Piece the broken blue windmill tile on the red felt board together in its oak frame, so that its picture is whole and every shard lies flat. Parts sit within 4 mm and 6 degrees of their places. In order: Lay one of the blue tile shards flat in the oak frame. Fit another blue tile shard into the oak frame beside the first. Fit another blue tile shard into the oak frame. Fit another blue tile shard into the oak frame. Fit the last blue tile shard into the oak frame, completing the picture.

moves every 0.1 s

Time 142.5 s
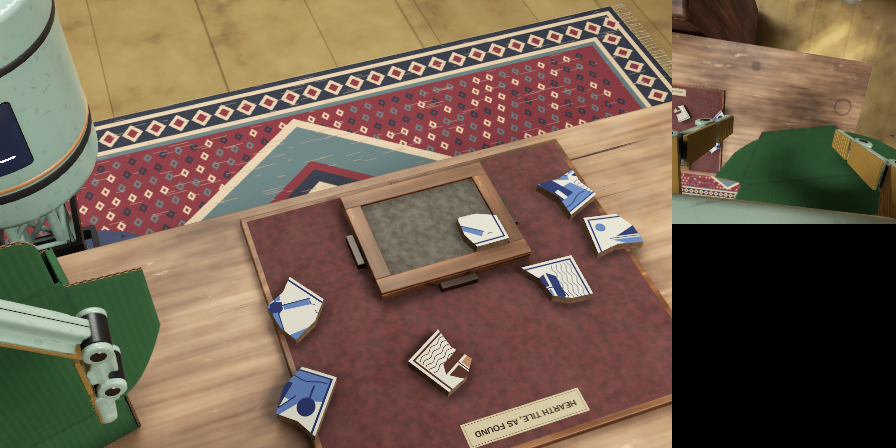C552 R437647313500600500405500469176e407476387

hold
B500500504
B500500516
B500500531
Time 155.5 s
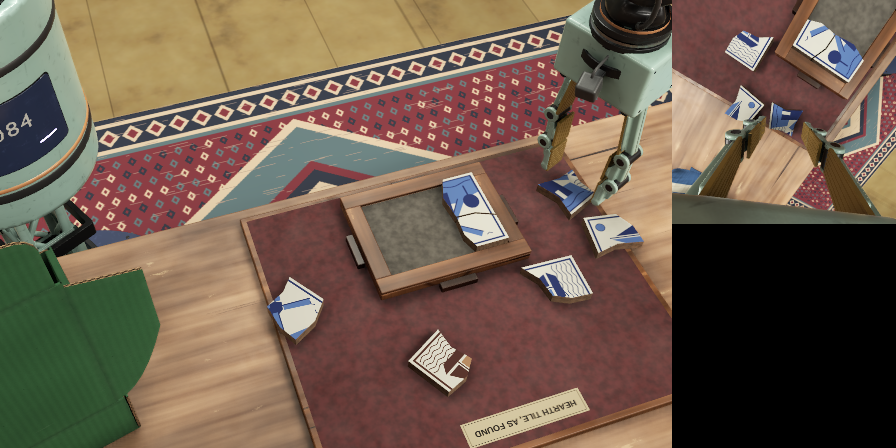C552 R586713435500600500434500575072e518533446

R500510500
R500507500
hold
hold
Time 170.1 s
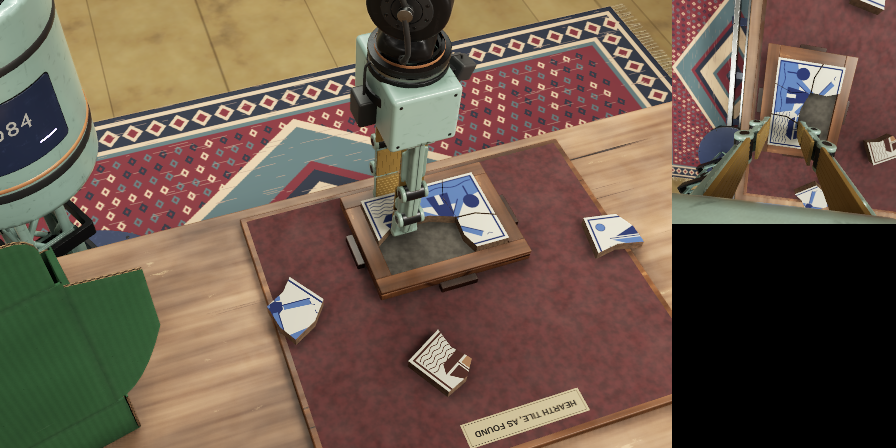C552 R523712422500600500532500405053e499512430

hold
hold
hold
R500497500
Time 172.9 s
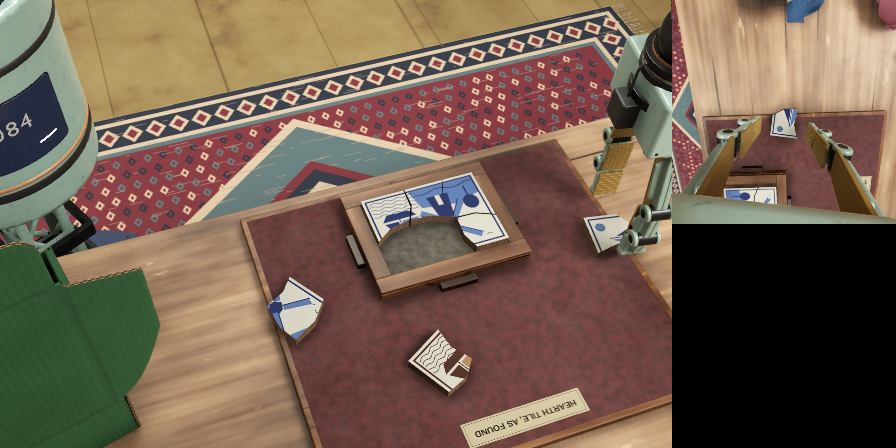C552 R595709416500600500514500401087e518537434

R500511499
R500513499
R500512499
R500510500
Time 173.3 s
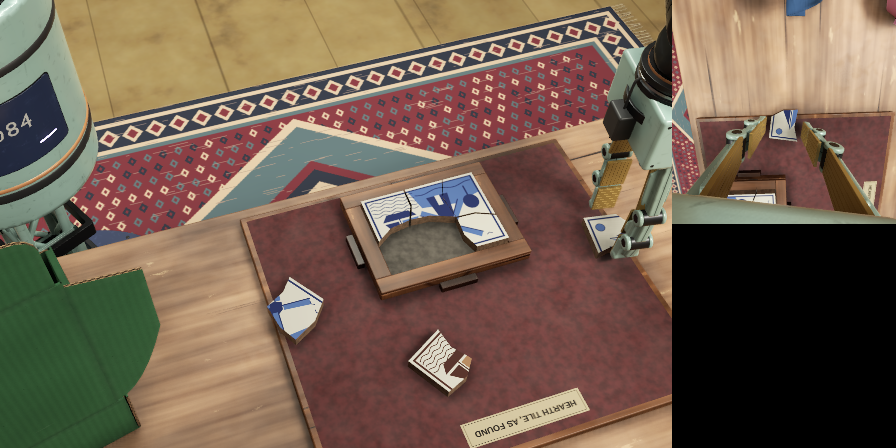C552 R595714415499600500514500401070e520541433

R500507500
hold
hold
R500500500500500499474
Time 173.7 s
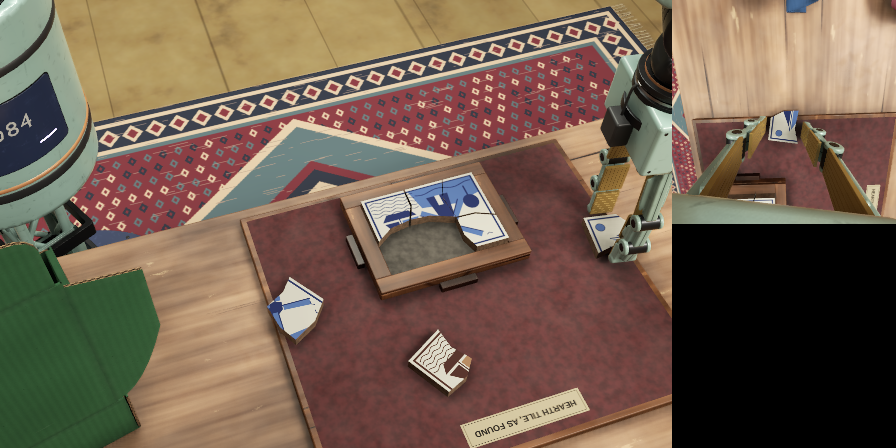C552 R595716415500600500514500401070e520542433

hold
hold
hold
hold
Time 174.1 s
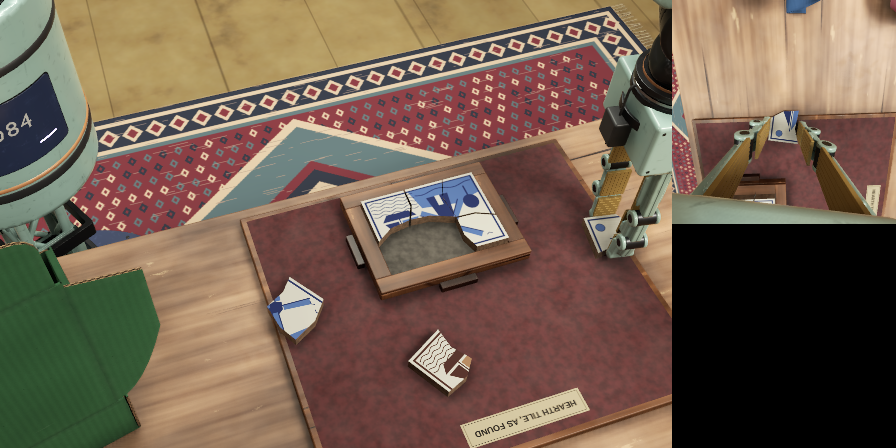C552 R595716415500600500514500401053e520541433

hold
hold
hold
R500491500
R499481500
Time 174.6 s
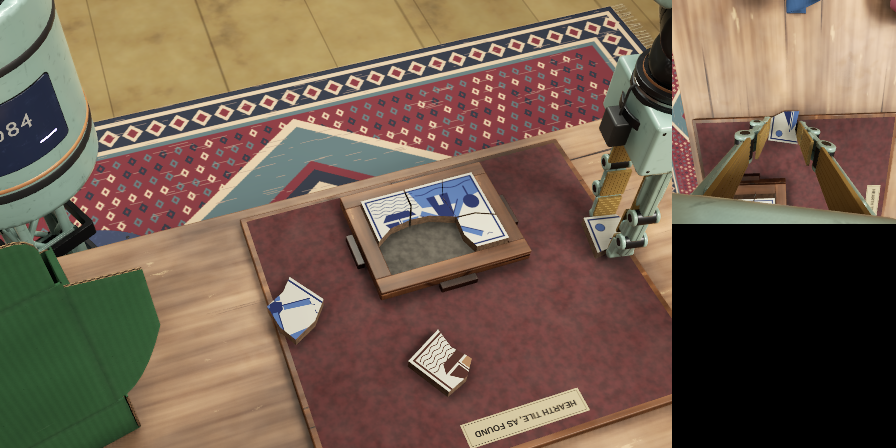C552 R595715415500600500514500401052e520540433

R497472500500498501500
R492471499500494501500
R477476497500484501500
R461484495500472501500
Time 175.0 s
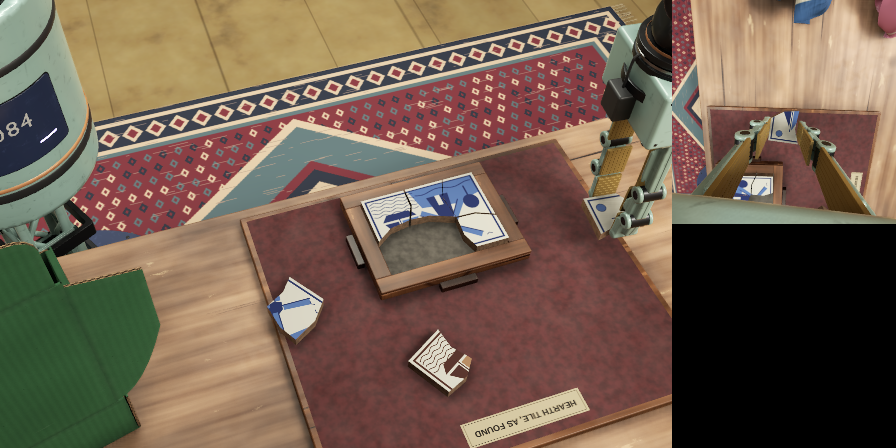C552 R591703415500600499525499403052e514530434

R451493493501465501500
R449498493501464502500
R448500493500463502500
R448500493500463502500
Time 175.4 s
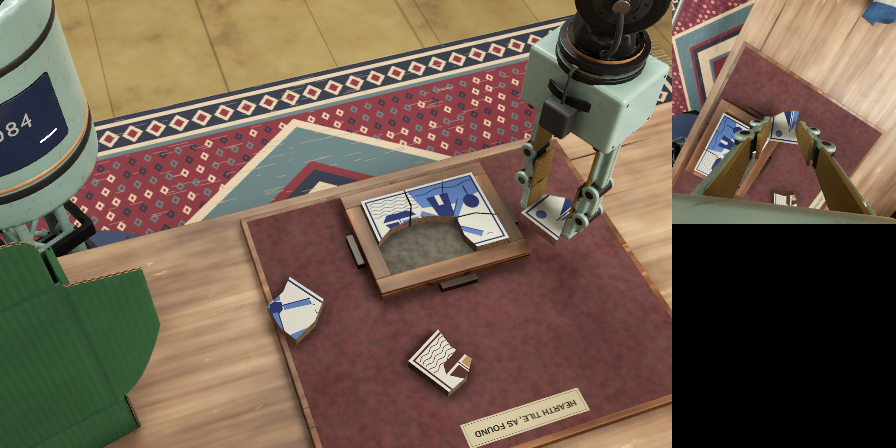C552 R569702412502600500571498430052e505519430

R448499493500462502500
R448500493500462503500
R448500493500463503500
R448500493500463503500
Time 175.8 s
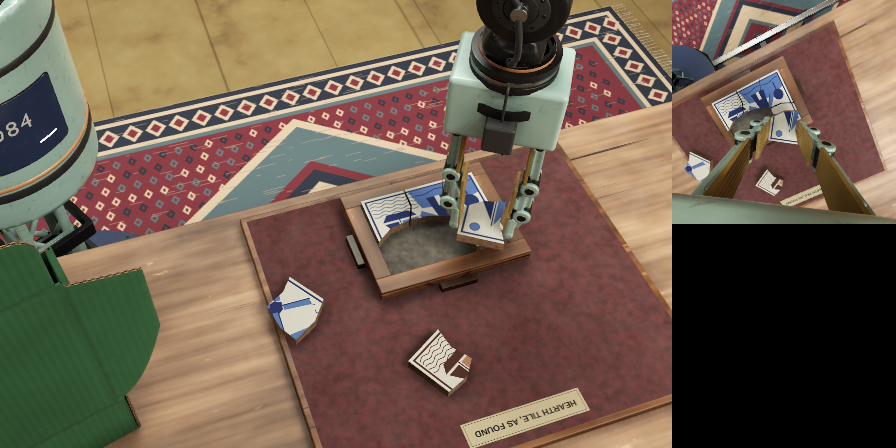C552 R547702409502600500598498479052e497511426

R449500493500464502500
R451502494500465502500
R464507496500474502500
R482514498500487502500
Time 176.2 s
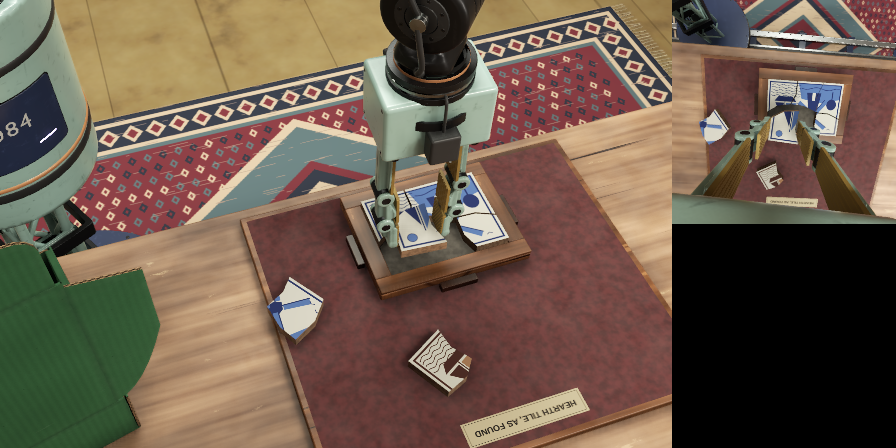C552 R527703406502600500596498527052e491506421

R495515500500495503500
R500508500
hold
hold
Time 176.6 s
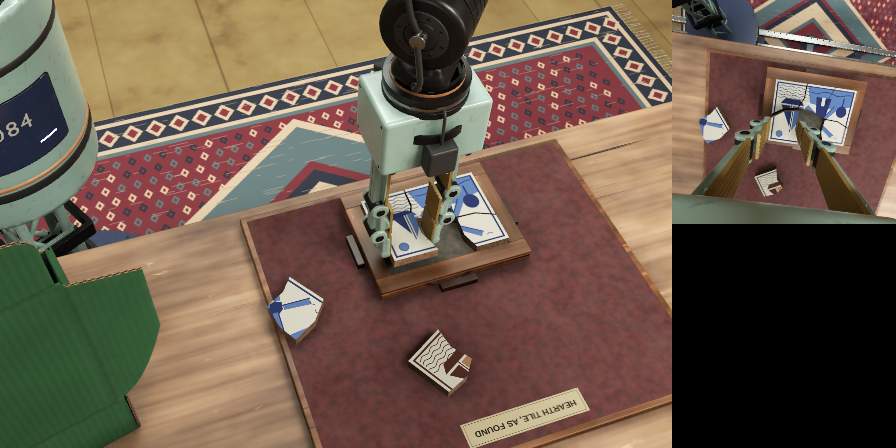C552 R526706406499600500595501532052e493509420

hold
R500501500
R499503499500499500500
R499505499
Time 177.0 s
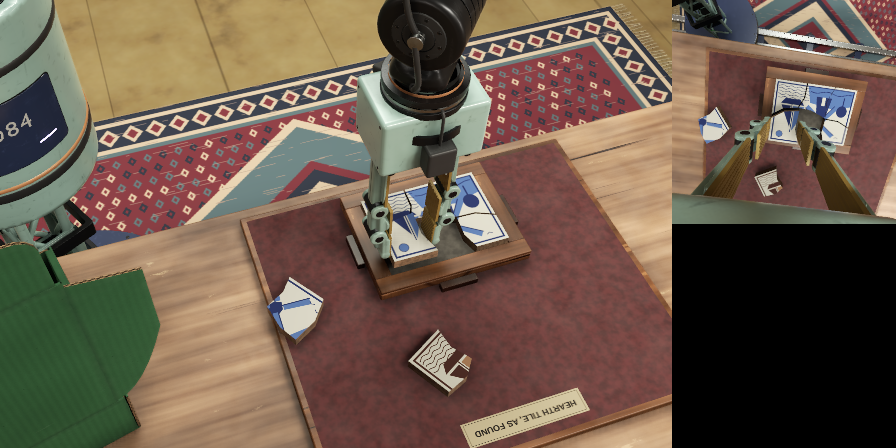C552 R526707406500600500595500532052e494510420

R500505500
R500505501
R500505502
R500504502
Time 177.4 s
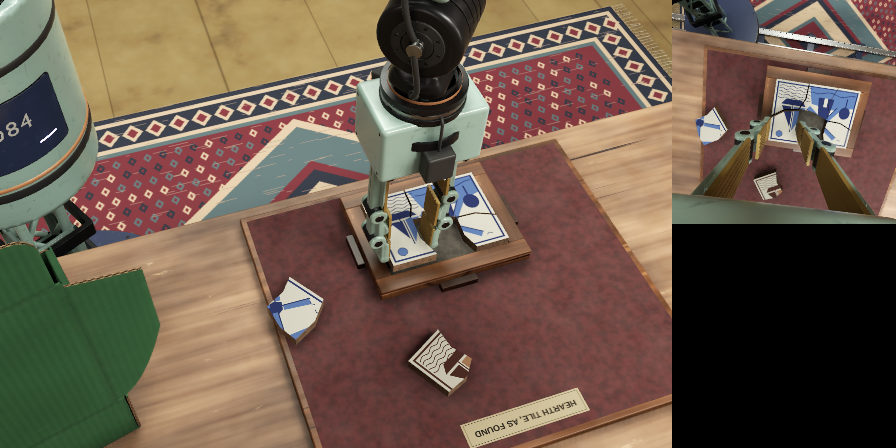C552 R526709407499600500595500532052e495512419

R501504501
R500504500
R499503498
R499502498
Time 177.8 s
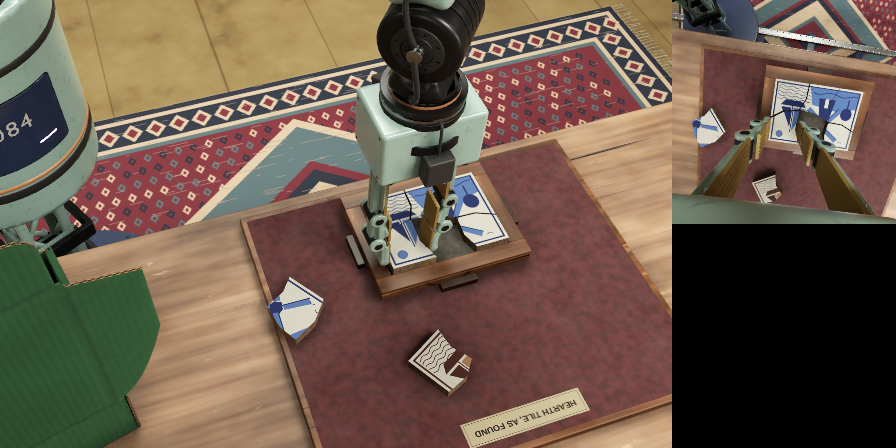C552 R526711407500600500595500532052e496513419

R499503499
R500504499
R500504500
R500500500
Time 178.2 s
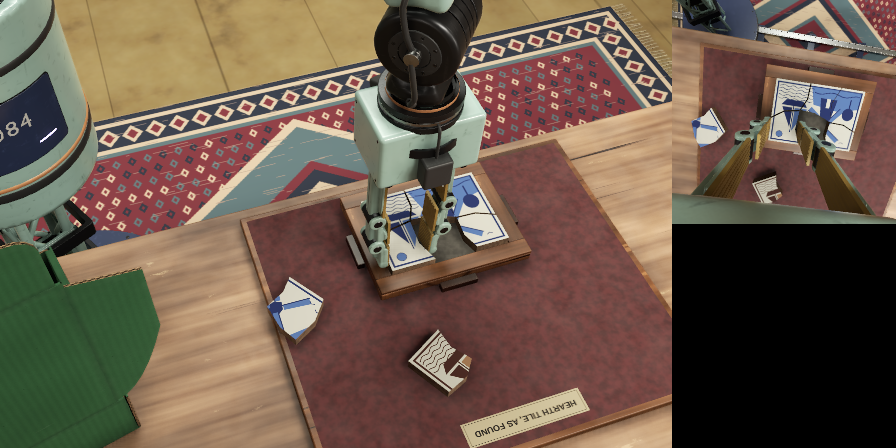C552 R525712406500600500595500533052e497514418

hold
hold
hold
hold
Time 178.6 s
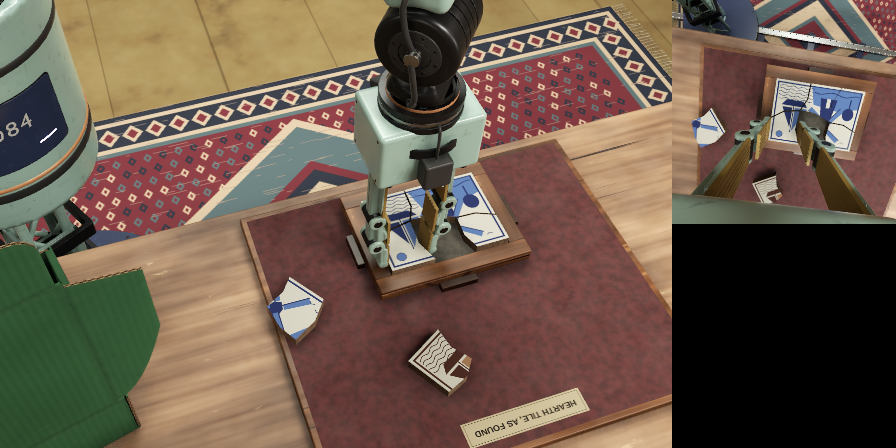C552 R525712406500600500595500532052e497513418

hold
R500500499500500500511
hold
hold
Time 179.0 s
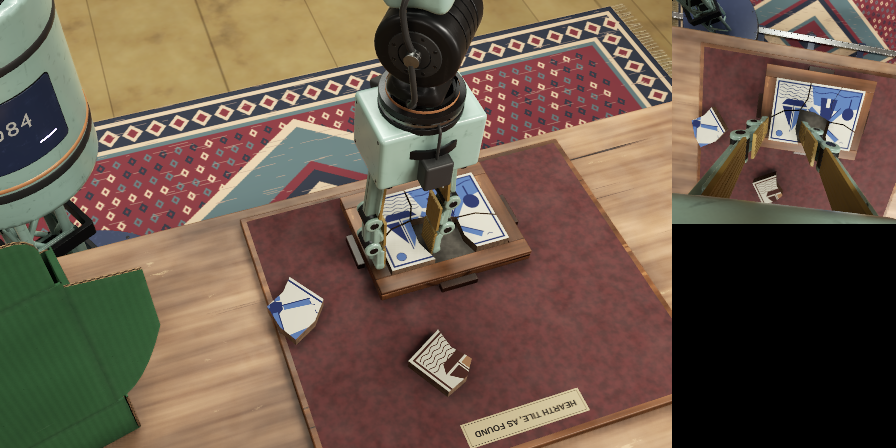C552 R525712406500600500595500533063e496514418

hold
R500496501
R500488500
R497481499500505500500
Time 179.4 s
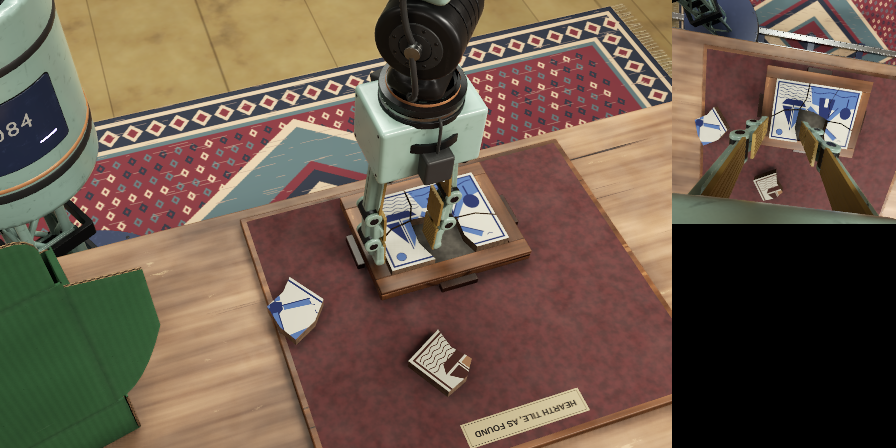C552 R525709406500600500595500532063e495512419

R492479496500516500500
R487484493500527500506
R484492491500534500500
R482499491500537500510
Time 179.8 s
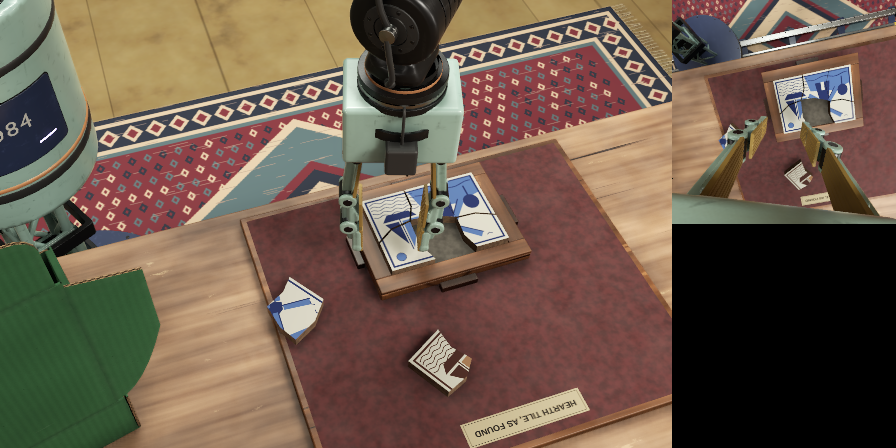C552 R519703403500600500600500490073e489505418

R482501490500538500500
R481500490500538501504
R481500490500538501500
R481500490500538501504
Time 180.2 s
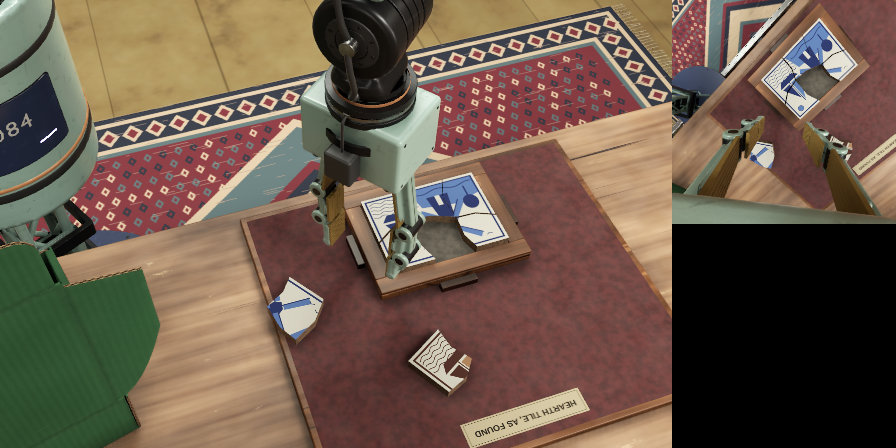C552 R512703399501600500578500438080e485504413

R481500490500538501500
R481501491500538501504
R482501490500537500500
R481500490500537500504
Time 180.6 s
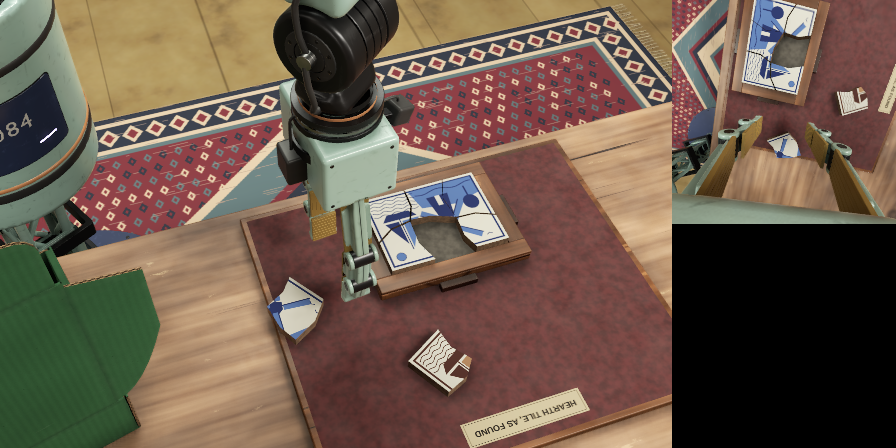C552 R503703395501600500532500405088e482504408

R481500491500538501500
R482501491500538501503
R481501491500538501500
R480500490500537501504
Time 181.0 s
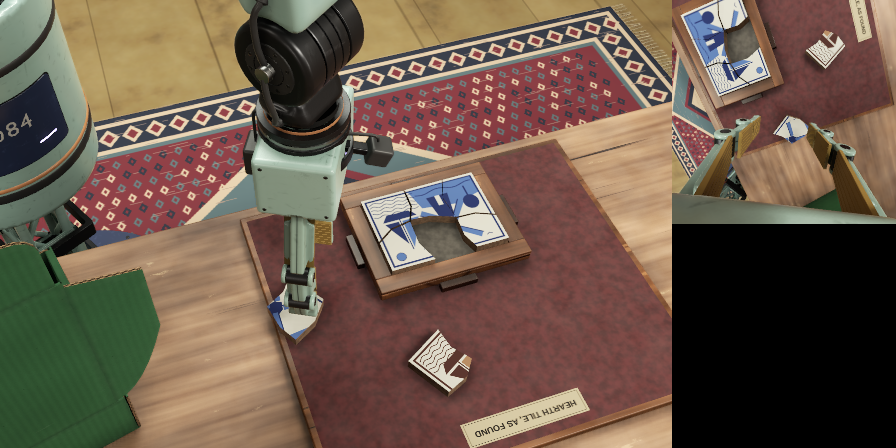C552 R495704391500600500476500403096e478503403

R481500490500537501500
R484505491500532500500
R489512495500521500500
R495514498500511501500
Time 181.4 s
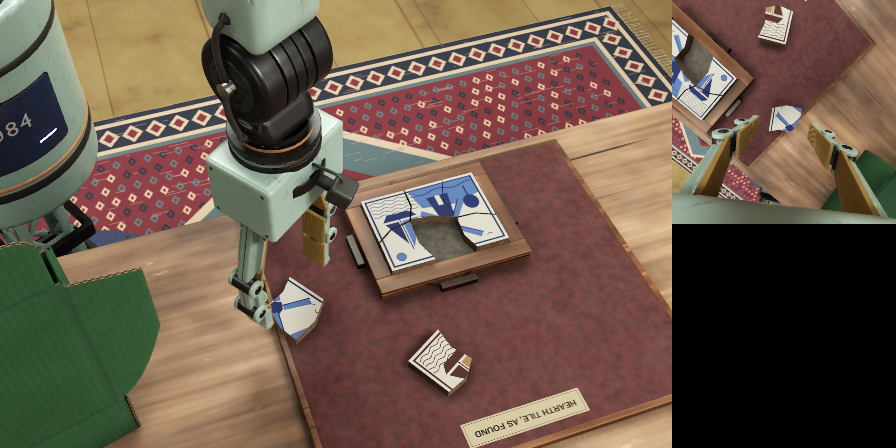C552 R489707388500600500439500421097e476504397

R499509499
hold
hold
R500500500499500500500
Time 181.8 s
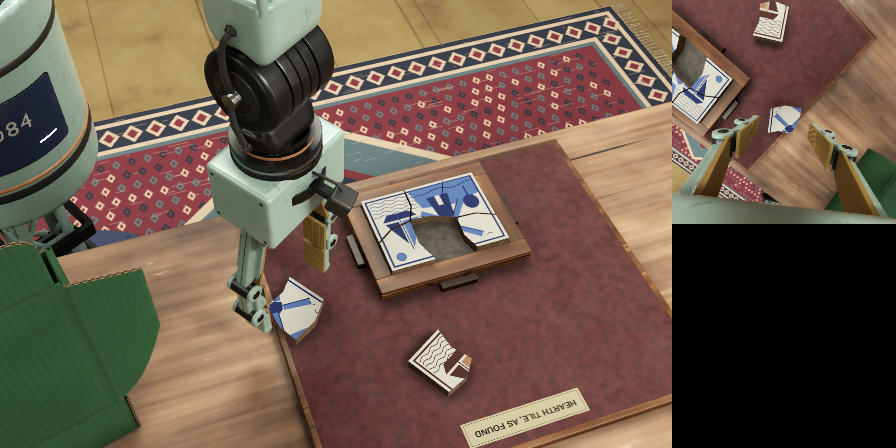C552 R489708388500600500438500421097e477506396

hold
hold
R500500500500500500500
R500502500500500500483
R500507500
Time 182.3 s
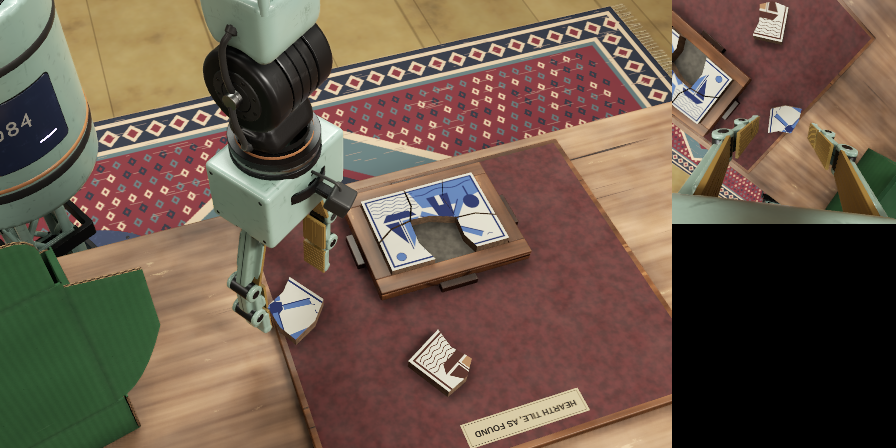C552 R489708388500600500438500422097e477506396

R500512500
R500514500
R500512500
R500509500
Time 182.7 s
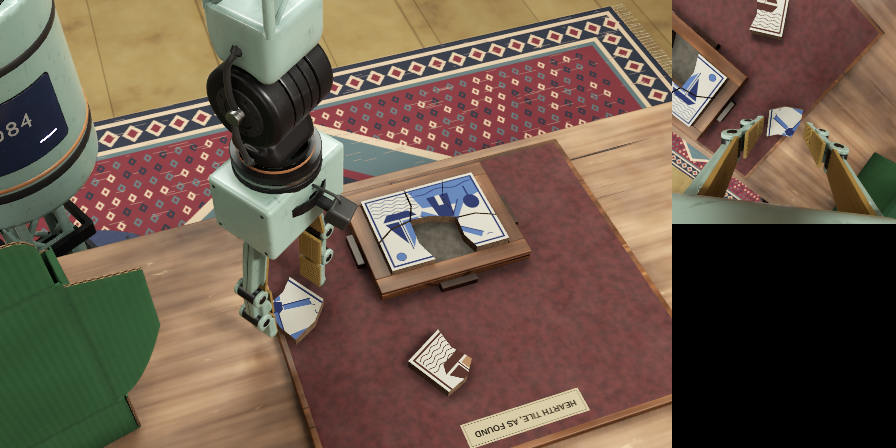C552 R489714388500600500438500422080e481511394

R500506500
hold
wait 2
R500500500500500500477
hold
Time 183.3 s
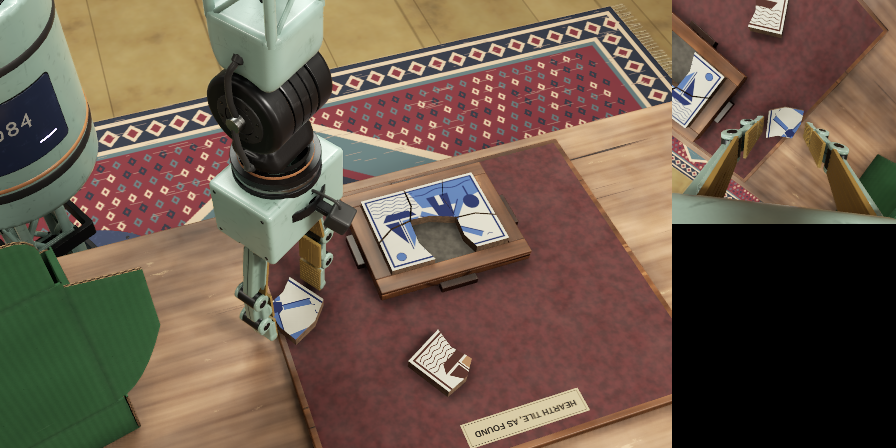C552 R489715388500600500438500422080e482513393

hold
hold
hold
hold
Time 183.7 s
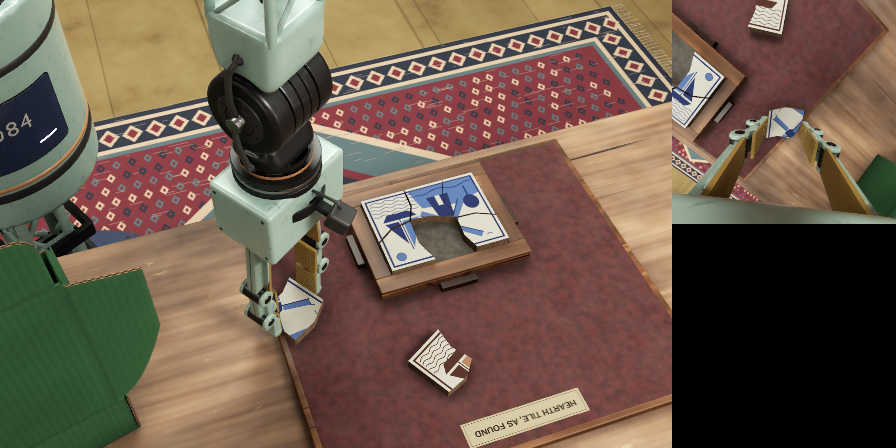C552 R489715388500600500438500422063e482513393

hold
hold
R500492500
R500483500
R501475501500501500500
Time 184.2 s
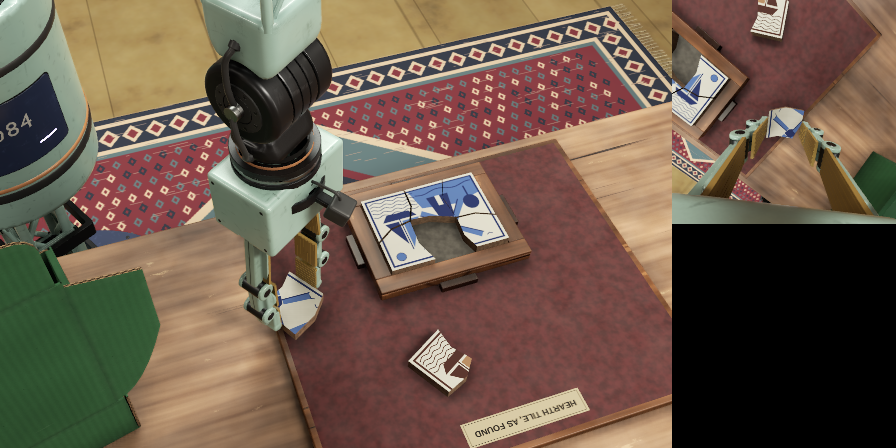C552 R489710388500600500438500422063e480510395

R503473502500504500500
R512476506500515501500
R521482510500526501500
R528491513500533501500
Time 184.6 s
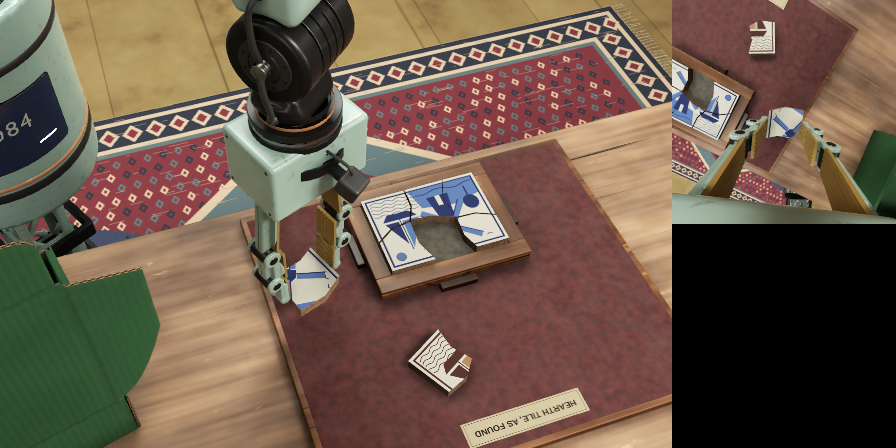C552 R495701391499600499419499441063e476501403

R530497514501535500500
R530500515500536498500
R530501515500537498500
R530500516500537498500
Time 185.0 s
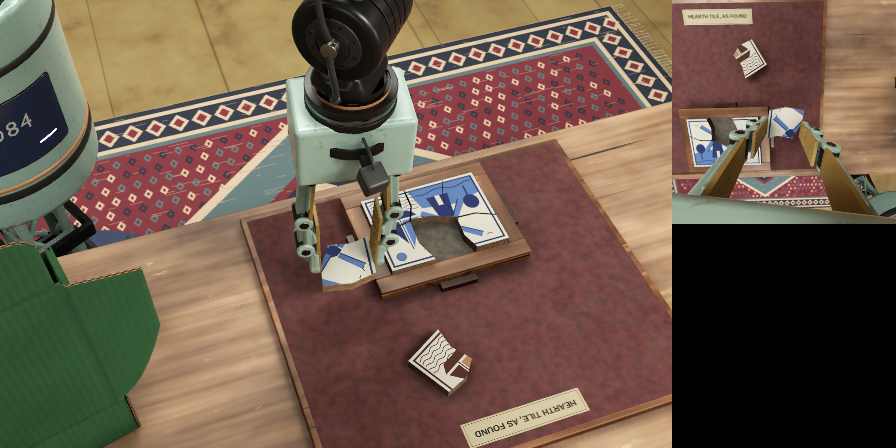C552 R508701397499600499400499492063e482502411

R530500515501536499500
R530500515501536499500
R530500515500536498500
R529500515500536498500
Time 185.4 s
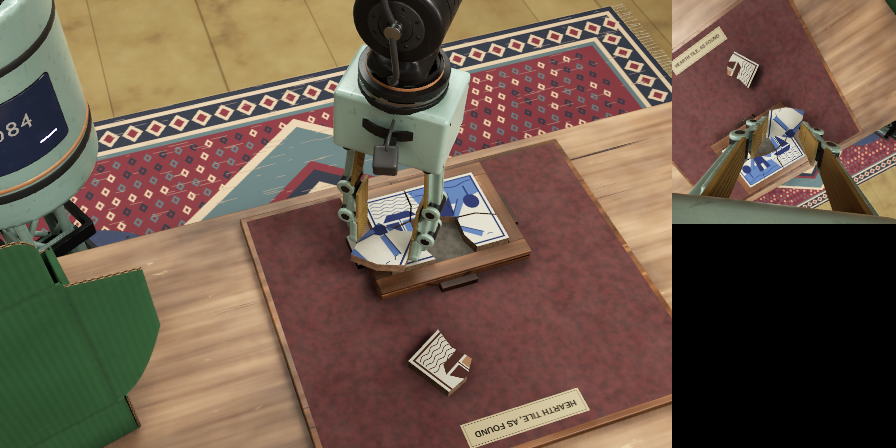C552 R521701403499600499410499544063e487504418

R529499515500536498500
R530500514501536499500
R530500515501536499500
R530502514500535499500
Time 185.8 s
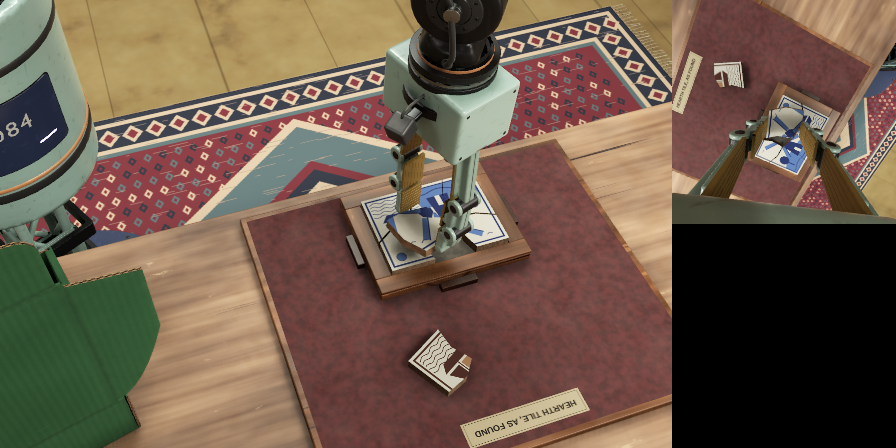C552 R534701409499600500446499584063e493507424

R527504513500532499500
R517510509500521498500
R507514504500509498500
R501510500
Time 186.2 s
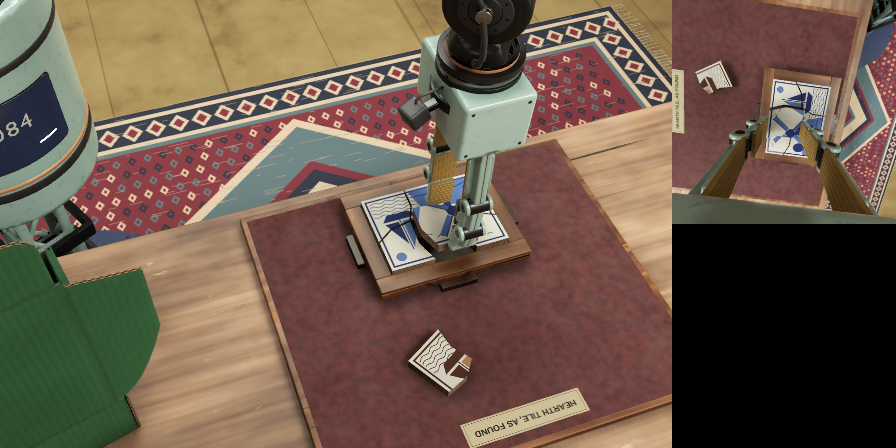C552 R540706412500600499470500595063e498511427

hold
R499499500
hold
hold
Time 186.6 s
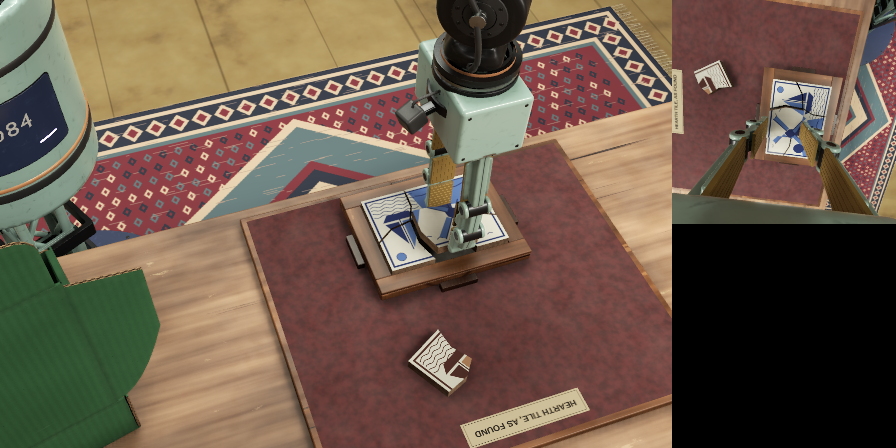C552 R540706412500600500470500595063e498512427

R499502499
R499504499
R499505499
R499505500
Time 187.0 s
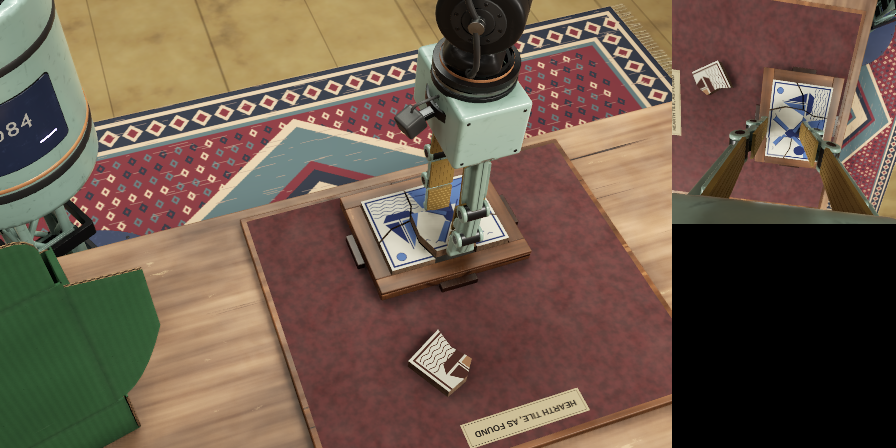C552 R540708412500600500469500595063e499513426

R500504500501500501500
R500504500503500501500
R500503499504500501500
R501503499504500501500
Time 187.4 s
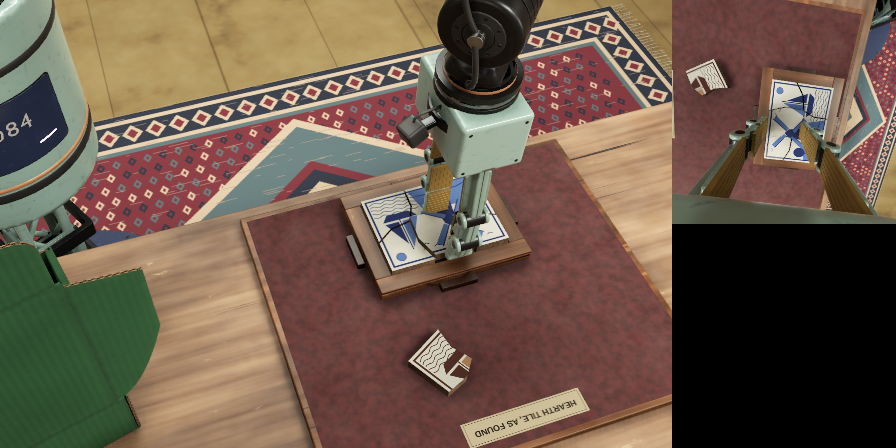C552 R540709412499600503469496595063e500515424

R501503499504500501500
R500503499
R500503499
R500502500
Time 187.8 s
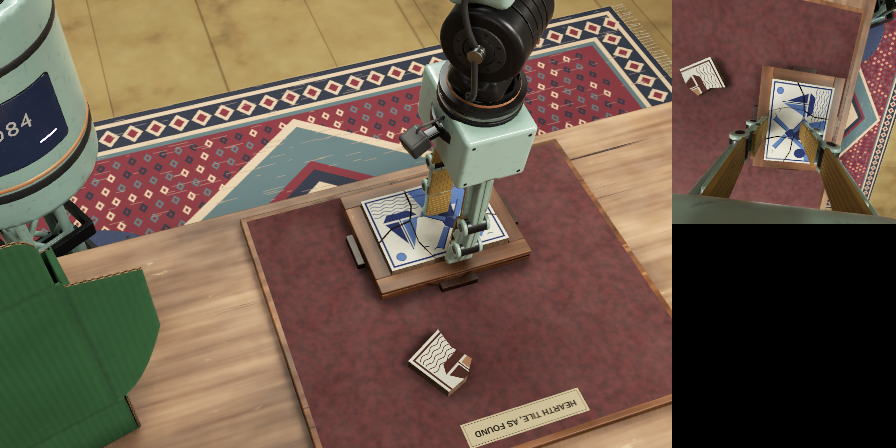C552 R540711412498600506469493595063e500517421

R500503500500500500500
R500500500
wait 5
R500500500500500500510
hold
hold
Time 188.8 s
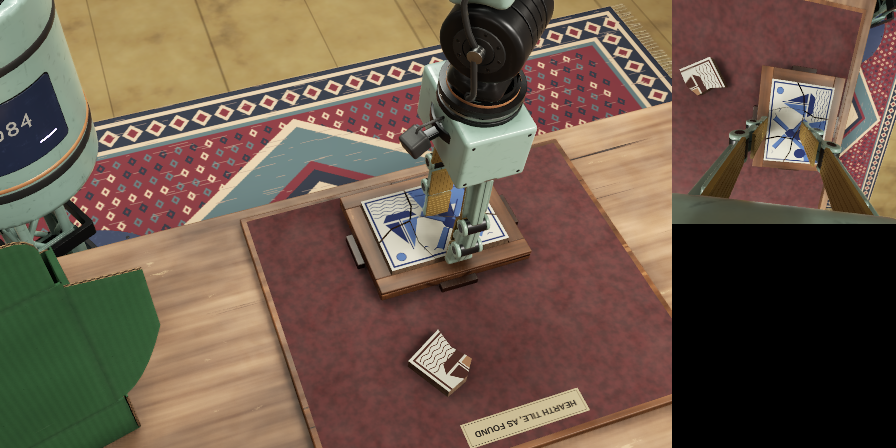C552 R540711412498600506469493595069e500517421

hold
R500498500
R500491500
R500481500500500500510
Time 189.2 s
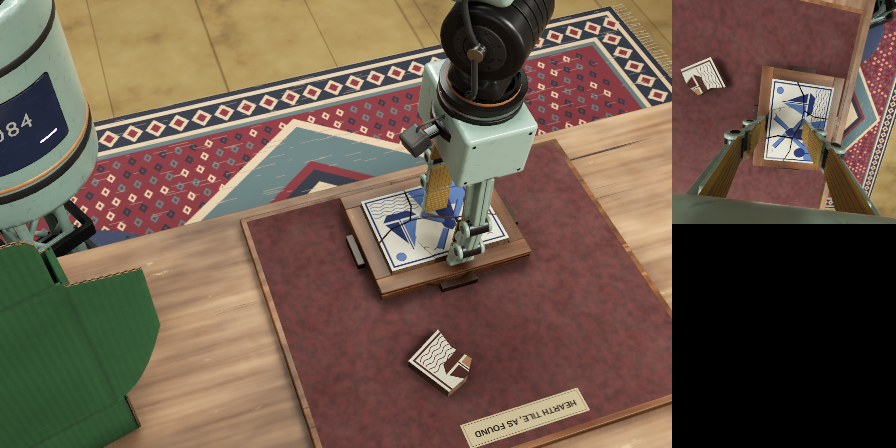C552 R540709412498600506469493595073e500515422

R500470500499500500500
R500462500497500499512
R500458500496500499500
R500459500497500500508
